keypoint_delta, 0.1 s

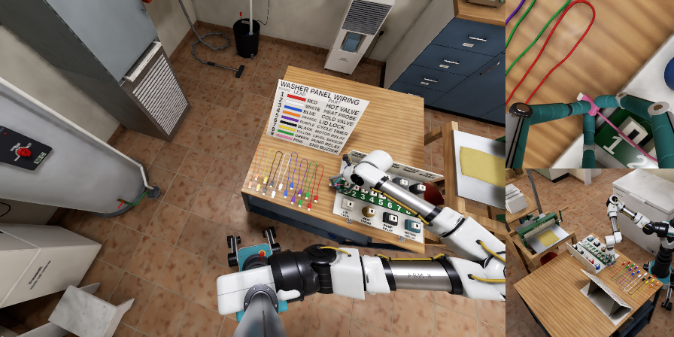R 415 859 243, -5 100 2, 98 6 -17, 8, tips 0 -5 197, 13 6 199, -11 5 199. Base. Head -11 69. Camera 885, 0 93 36, 100 1 0

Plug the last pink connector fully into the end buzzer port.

R500501500508500499493499501t500508497i478491491m522491491 B500500500
